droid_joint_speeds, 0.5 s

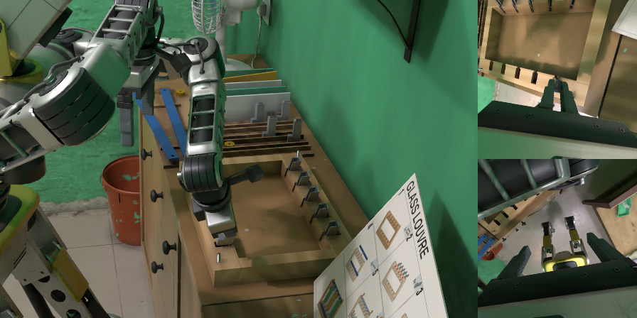R joints 125 21 -83 111 128 -96 94, 278 -24 326, 0 0 -100, 0 -100 0, 110. L joints 99 -5 -110 79 -91 100 100, 442 17 104, 15 50 -85, 37 -83 -42, 13. Torso joints 374. Base. Camera 638 -1161 941, -13 86 -50, 98 18 5

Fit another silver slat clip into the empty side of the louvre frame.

[0.00, 0.00, 0.00, 0.00, 0.00, 0.00, 0.00, 0.00, -0.03, 0.03, -0.02, 0.05, -0.03, -0.04, 0.02, 1.00, 0.000, 0.000, 0.000, 0.000]
